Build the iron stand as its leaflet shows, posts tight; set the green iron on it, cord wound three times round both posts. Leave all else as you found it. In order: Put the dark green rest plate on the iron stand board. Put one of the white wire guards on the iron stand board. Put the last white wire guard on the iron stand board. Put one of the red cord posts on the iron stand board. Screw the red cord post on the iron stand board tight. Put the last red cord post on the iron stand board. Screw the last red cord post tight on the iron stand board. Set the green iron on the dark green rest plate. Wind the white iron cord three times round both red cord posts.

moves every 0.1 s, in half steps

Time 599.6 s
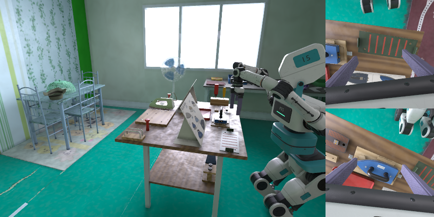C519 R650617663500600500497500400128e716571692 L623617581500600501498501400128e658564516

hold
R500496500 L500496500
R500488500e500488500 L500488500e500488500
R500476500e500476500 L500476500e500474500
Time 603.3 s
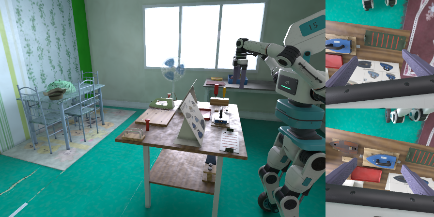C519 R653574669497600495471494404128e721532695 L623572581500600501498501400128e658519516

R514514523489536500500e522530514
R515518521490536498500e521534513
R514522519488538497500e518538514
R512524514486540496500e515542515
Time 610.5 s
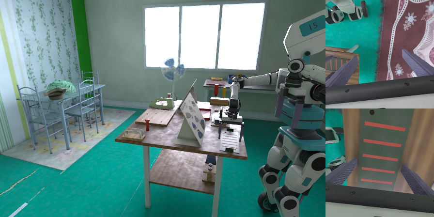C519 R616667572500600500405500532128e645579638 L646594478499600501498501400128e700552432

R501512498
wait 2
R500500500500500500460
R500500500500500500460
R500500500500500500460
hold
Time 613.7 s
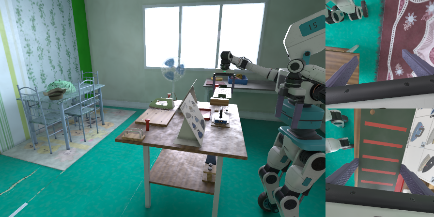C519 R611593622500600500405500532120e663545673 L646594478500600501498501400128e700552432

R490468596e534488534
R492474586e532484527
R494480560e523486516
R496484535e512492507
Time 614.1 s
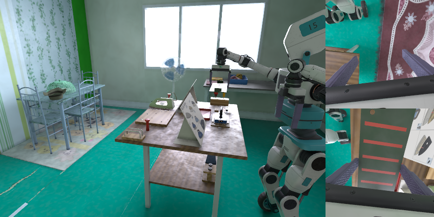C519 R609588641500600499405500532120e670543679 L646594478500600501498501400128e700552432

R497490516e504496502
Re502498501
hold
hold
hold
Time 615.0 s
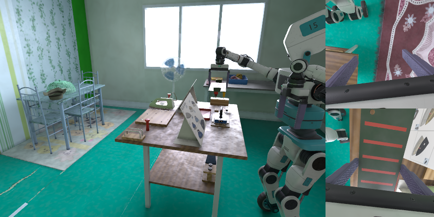C519 R606587639500600500404500529120e667542678 L649594475500600500501500400128e704552431

L501500498 B500500534
R501496498 B500500541
R502496496 B500500548
L503500499 B500500555
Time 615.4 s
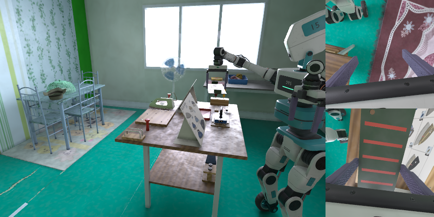C519 R598587623500600500401500517120e653542669 L660594465499600500514501401128e721552428

R501496498 B500500560
B500500565
R501496498 B500500569
B500500573
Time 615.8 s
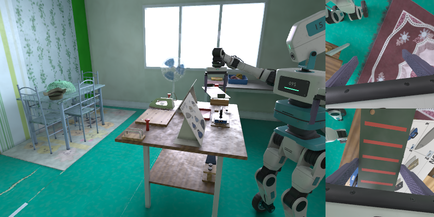C519 R589587595500600500400500497120e634542651 L682594453499600500533501406128e749553429

L503500499 B500500576
B500500579
R500496500 B500500581
B500500582
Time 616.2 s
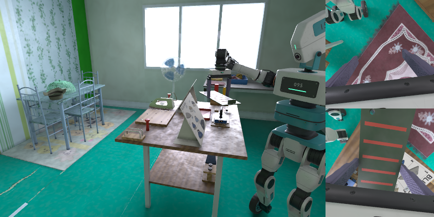C519 R587587560500600500404500473120e617542625 L711594445499600500555501416128e781553437

B500500582
B500500581
B500500579
B500500577
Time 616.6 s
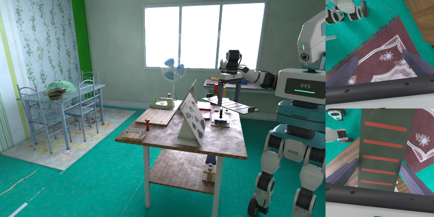C519 R593587524500600500413500450120e606542594 L741594443499600500574501432128e812553454

B500500574
B500500571
B500500567
B500500562
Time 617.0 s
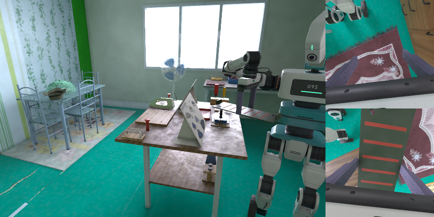C519 R605587494500600500426500432120e602542566 L768594448499600500587501450128e834553474

L500500500 B500500556
B500500550
R499496502 B500500544
B500500537
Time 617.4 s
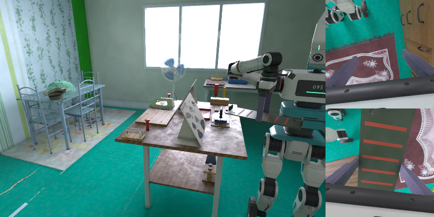C519 R618587475500600500438500421120e604542545 L786594455499600500594501465128e848553491

B500500529
R499496502 L498498499 B500500521
B500500514
R498496504 B500500507
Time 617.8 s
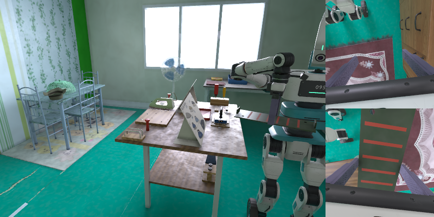C519 R625587468500600500444500417120e606542537 L794594459499600500596501471128e852552499

B504500502
B514500499
B526500499
L498504495 B537500500
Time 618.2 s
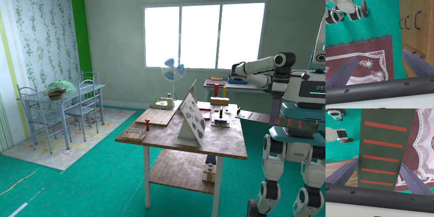C519 R624587465500600499444499417120e604542531 L793594456499600499596501472128e851552494

B546500501
B553500500
B558500500
B562500500
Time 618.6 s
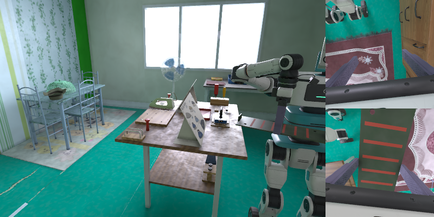C519 R617587441500600500444500417120e597542510 L785594432499600499596501472128e844552472

B565500500
B564500500
B561500500
B557500500
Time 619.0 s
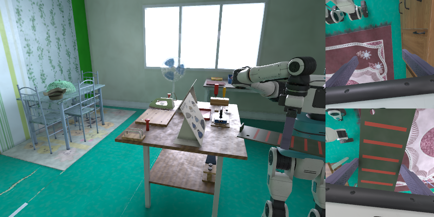C519 R609587416500600500444500417120e589542482 L778595408499600500596501472128e836552445

B551500500
B543500500
B533500500
L503498503500500500500 B522500500
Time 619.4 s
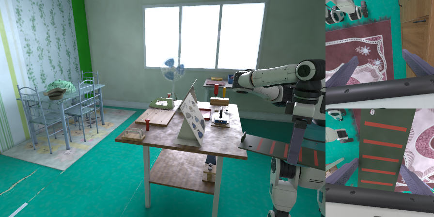C519 R603587395500600500444500417120e583542463 L772595387499600500596501472128e830552426

B511500500
B504500498
B503500494
B507500487
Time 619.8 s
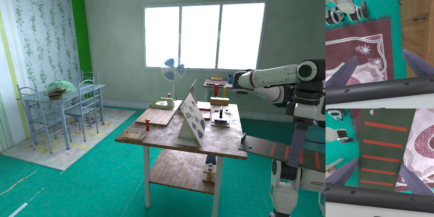C519 R602587392500600500444500417120e582542461 L771594383499600500596501471128e829552422

L498500499 B513500480
B518500473
B522499467
R499496502 L498500499 B525499461
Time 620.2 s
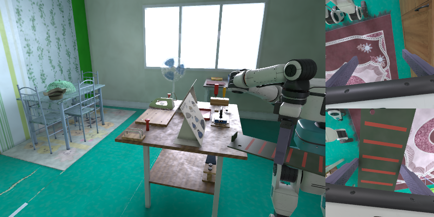C519 R593587394500600500438500421120e578542465 L761594373499600500594501465128e821552406

L498500499 B528499455
B531499450
B535498445
B538498440
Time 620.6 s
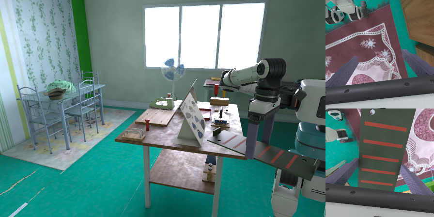C519 R576587400500600500427500431120e571542472 L739594355499600500588501452128e802552377

R497498501 L498500499 B540498435
B543497431
B545497428
B547497425
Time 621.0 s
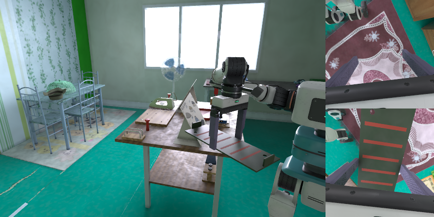C519 R550587414500600500413500450120e563542484 L698594332500600500574501433128e769552343

B548496422
B550496420
B551496418
B551496417
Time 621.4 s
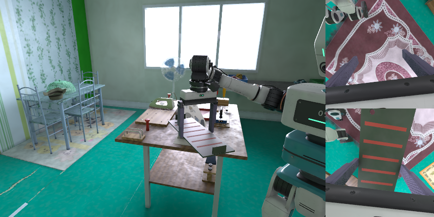C519 R527587435500600500404500473120e557542500 L651594319500600501555501417128e722552312

B551496417
B551496418
B551496418
B551496419
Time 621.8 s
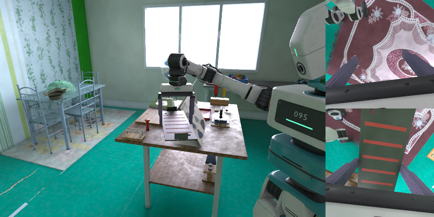C519 R510587462500600500400500498120e555542518 L601594319500600501532501405128e667552294

B550497421
B548497423
B546497425
B544497429
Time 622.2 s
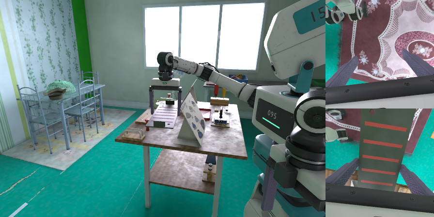C519 R500587490500600500402500522120e558542534 L554594330500600501509501400128e613552290

B542497433
B539497437
B536498441
B533499446
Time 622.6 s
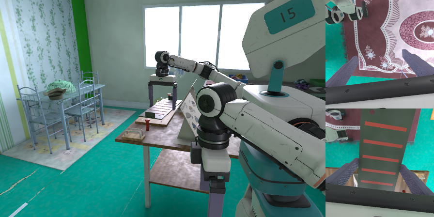C519 R498587512500600500408500538120e563542546 L523594345500600500491500400128e569552297

B530499451
B527499457
R501496498 B523499463
L503500499 B519499470
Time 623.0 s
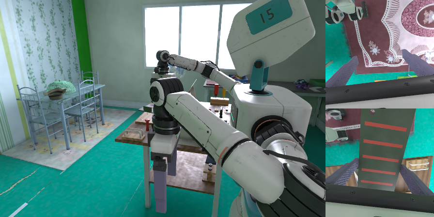C519 R499587532500600500415500553120e567542554 L497594363500600500476500403128e539552306

B515500476
R501494498 B511500482
R499494497 L502500496 B507500488
B504500495
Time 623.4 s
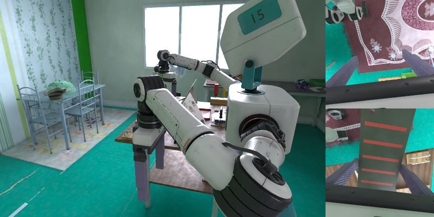C519 R500587539500600500418500557120e569542557 L489595370500600500470500405128e527552311

B506500500
B513500501
R498498499 B524500500
L497500501 B536500500
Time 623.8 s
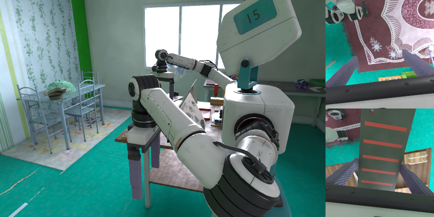C519 R495587541500600500418500557120e564542559 L484594372500600501470501405128e522552313

B545500500
B552500500
B558500500
B562500500
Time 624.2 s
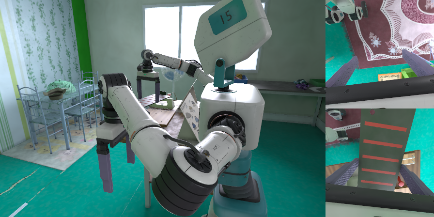C519 R476587547500600500418500557120e542542566 L466594378500600501470501405128e501552320

B565500500
B566500500
B565500500
B562500500
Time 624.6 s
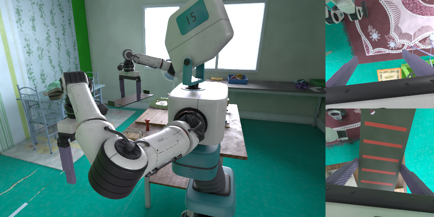C519 R449587556500600500418500557120e515542575 L438594387500600501470501405128e473552328

B557500500
B551500500
B544500500
B535500500
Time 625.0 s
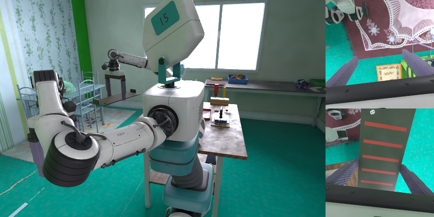C519 R425587563500600500418500557120e493542582 L414594394500600500470501405128e451552336

B525500500
B515500500
hold
hold
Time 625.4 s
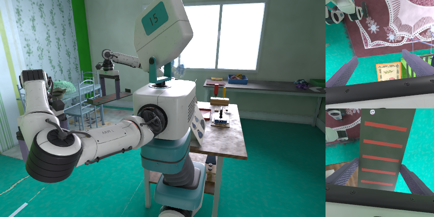C519 R416587566500600500418500557120e485542584 L405594397500600500470501405128e444552338

B500500500
B503500500
B509500500
B517500500
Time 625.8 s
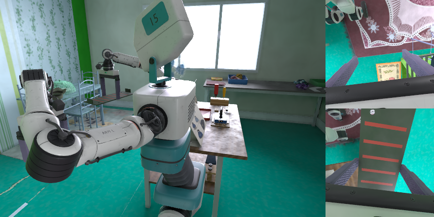C519 R415587566500600500418500557120e484542584 L404594398500600501470500405128e443552338

B524500500
B531500500
B538500500
B544500500
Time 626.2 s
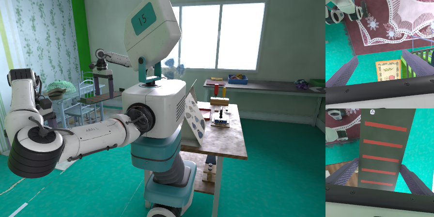C519 R405587570500600500418500557120e472542588 L394594401500600501470501405128e430552342

B549500500
B554500500
B559500500
B563500500
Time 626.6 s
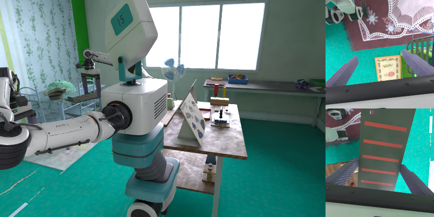C519 R380587578500600500418500557120e449542596 L369594409500600501470501405128e408552349

B565500500
B567500500
B569500500
B571500500
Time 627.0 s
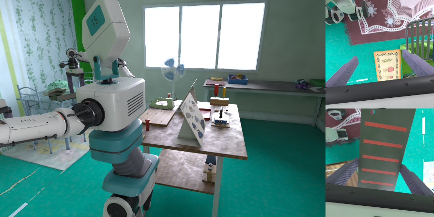C519 R351587587500600500418500557120e421542605 L340594418500600501470501405128e379552359

B571500500
B569500500
B567500500
B565500500
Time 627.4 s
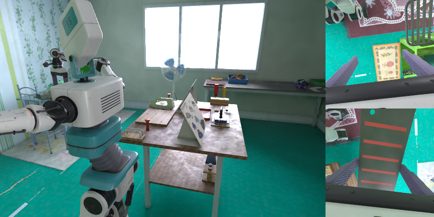C519 R322587596500600500418500557120e391542614 L311594427500600501470501405128e350552368

B562500500
B558500500
B553500500
B548500500
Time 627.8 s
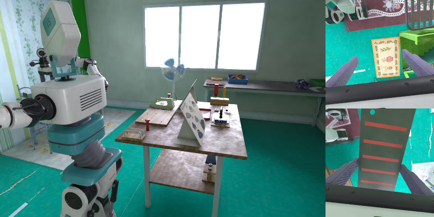C519 R297587604500600500418500557120e366542622 L286594435500600500470501405128e325552376

B542500500
B536500500
B529500499
B522500499
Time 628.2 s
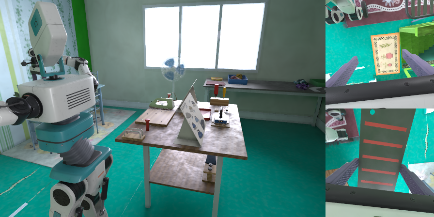C519 R281587609500600500418500558120e351542627 L270594440500600500470501405128e309552381

B515500500
B508500501
B503500498
B504500493
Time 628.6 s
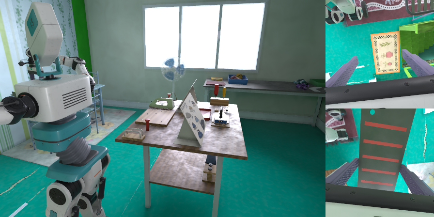C519 R277587611500600500418500558120e347542629 L266594442500600501470501405128e305552383

B508500486
B513499479
R499498502 B518499473
L499500502 B523500466
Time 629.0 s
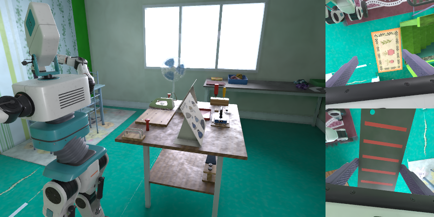C519 R279587618500600500422500563120e350542632 L258594450500600501464501407128e293552389

B526500460
B529499454
B533498448
B536498443
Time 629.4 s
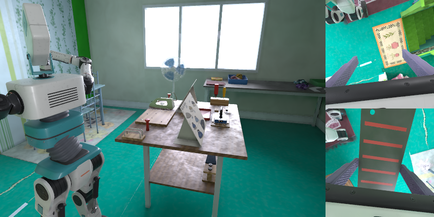C519 R284587632500600500430500571120e356542639 L242594468500600501453501412128e266552406

R501498503 L499500502 B539498438
B542497434
B545497430
B547497427
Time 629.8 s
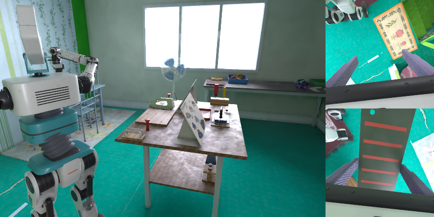C519 R297587658500600500447500585120e368542647 L219594507500600500435501424128e232552437

B548497424
B549496421
R503496499 L502498501 B551496419
B552496418
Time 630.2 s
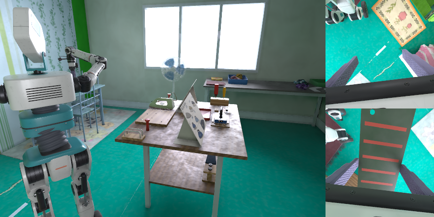C519 R316587681500600500470500595120e383542653 L205594553501600500418501442128e200552483

B552496417
B552496417
B552496418
B552496419
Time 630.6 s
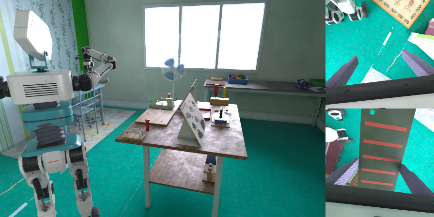C519 R343587699500600500495500600120e400542656 L203594604501600500406501465128e180552537

B551496420
B549496422
L501500498 B547497425
B545497428
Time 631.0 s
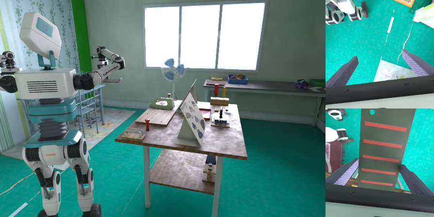C519 R368587710500600500516500599120e416542654 L211594646501600500401501485128e174552592

B543497432
B540498436
B537498441
B534498446
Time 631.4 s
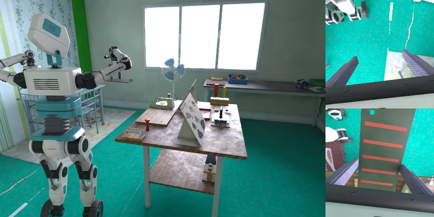C519 R396587714500600500538500592120e429542650 L229594688500600500400500508128e180552637

R498496499 B531499452
B527499457
B523499463
R498494499 L497498497 B519500469
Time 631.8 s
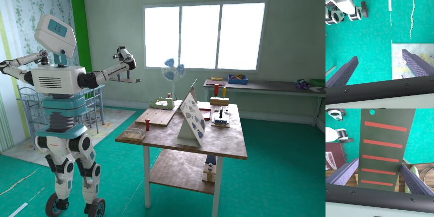C519 R413587714500600500550500587120e437542646 L244594710500600500402500522128e188552667

B515500476
B511500483
L499500497 B507500490
R498496499 L499500497
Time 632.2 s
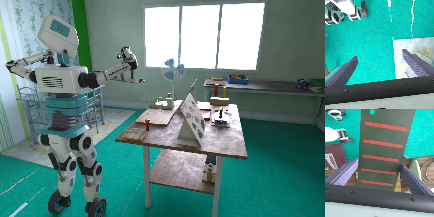C519 R420587713500600500555500584120e440542644 L251594719500600500404500527128e193552678

B505500500
B512500500
B521500500
B530500500
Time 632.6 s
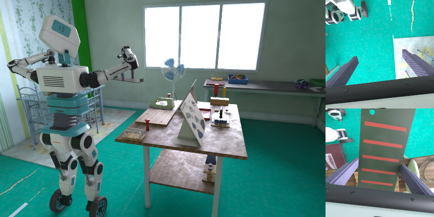C519 R421587717500600500555500584120e441542649 L252594723501600500404501527128e194552683

B538500500
B544500500
B550500500
B555500500
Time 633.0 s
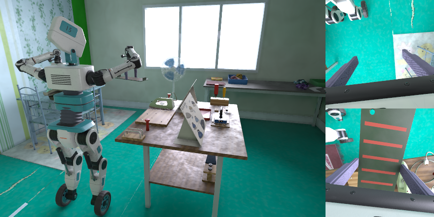C519 R426587733500600500555500584120e447542667 L257594739501600500404501527128e199552701

B560500500
B564500500
B567500500
B568500500
